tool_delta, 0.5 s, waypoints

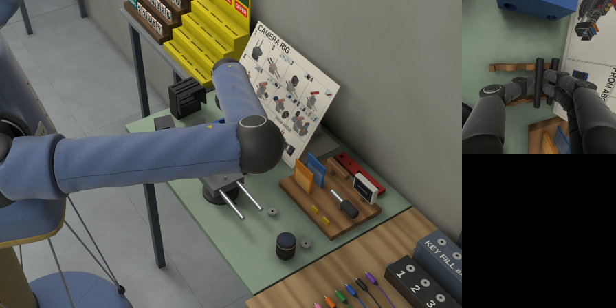R 64 1313 1360, 31 93 19, 79 -36 50, 16, tips 0 -20 176, 15 19 178, -15 19 178. Base. Camera 1342, -1 70 71, 100 1 0

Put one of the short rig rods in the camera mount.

R500500500500500500484t500505499i500496501m500494500 B500500500
